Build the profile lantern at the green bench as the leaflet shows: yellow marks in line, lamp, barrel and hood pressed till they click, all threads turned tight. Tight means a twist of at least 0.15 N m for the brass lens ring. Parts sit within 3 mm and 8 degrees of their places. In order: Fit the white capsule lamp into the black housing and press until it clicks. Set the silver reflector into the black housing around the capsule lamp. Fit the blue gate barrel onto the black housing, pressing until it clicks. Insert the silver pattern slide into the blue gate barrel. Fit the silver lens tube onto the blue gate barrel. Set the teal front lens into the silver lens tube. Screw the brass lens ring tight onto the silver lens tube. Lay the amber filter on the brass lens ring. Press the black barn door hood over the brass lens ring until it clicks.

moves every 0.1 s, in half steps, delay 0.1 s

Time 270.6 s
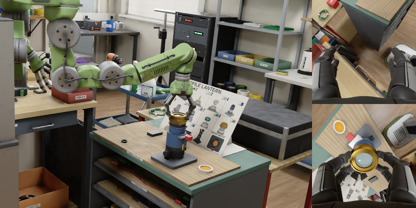C517 R537638665500600500400500500054t519466646i518536646m482535646r482466646e467597643 L381642775563577507484522404126t518574647i518426647m482426647r482574647e359620700

Rt500527492i500461487m500462487r500537487
Rt500528491i500460486m500461486r500539486
hold
Rt499529490i500458484m500459484r500541484
R497518497t499530490i500457484m500458484r500542484
R497512497t499531489i500456482m500457483r500543482
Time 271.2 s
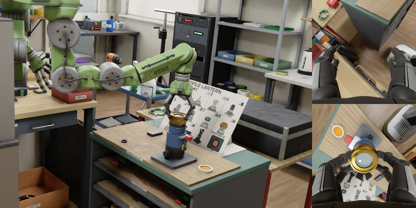C517 R537638665500600501401500511054t519466646i518535646m482535646r482466646e467598643 L381642775563577507484522404126t518574647i518426647m482426647r482574647e359620700

R497504497t500532489i500455482m500456482r500544482
R497500497
R497498497t500523493i500465489m500466489r500533489
Rt499505499i500488498m500489498r500510498
